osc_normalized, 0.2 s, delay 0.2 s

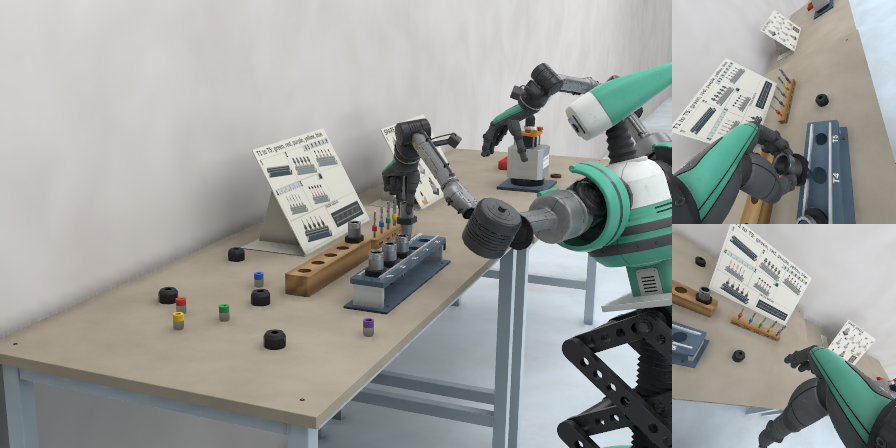R 430 32 1056, 0 0 -100, 100 0 0, 96, tips 15 -12 123, 21 106 124, 4 106 125, -13 107 122, -28 104 102. L 476 354 966, 0 -1 -100, -82 58 -1, 23, tips 15 -27 124, 25 -65 126, 6 -66 125, -10 -43 56, -22 -42 51. Base. Camera -954 2040 1473, 68 -69 -24, -71 -70 0

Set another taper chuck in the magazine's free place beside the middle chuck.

[0.000, 0.000, 0.000, 0.000, 0.000, 0.000, -1.00, 0.000, 0.000, 0.000, 0.000, 0.000, 0.000, 0.000, 0.000, 0.000, 0.000, 0.000, 0.000, 0.000, 0.000, 0.000, -0.003, 0.000, -0.003, 0.000, 0.000, 0.000, 0.84, 0.000, 0.000, 0.000, 0.000, 0.000, 0.000, 0.000, 0.000, 0.000, 0.000, 0.000, 0.000, 0.000, 0.000, 0.000, 0.000, 0.000, 0.000]
